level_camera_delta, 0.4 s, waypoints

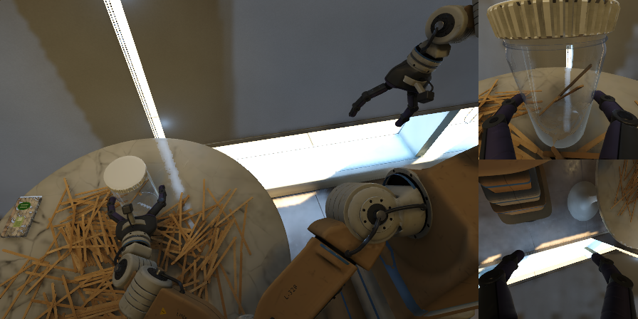R 333 515 515, -25 97 -4, -97 -25 4, 110, tips 0 -64 146, 0 63 147. L -279 667 386, -26 27 93, 96 0 27, 112, tips 0 64 146, 0 -64 146. Camera 728, -1 80 60, 100 1 0

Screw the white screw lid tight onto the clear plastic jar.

R500500500500500500499t500500500i500500500 L505488481500500500514t500510500i500490500
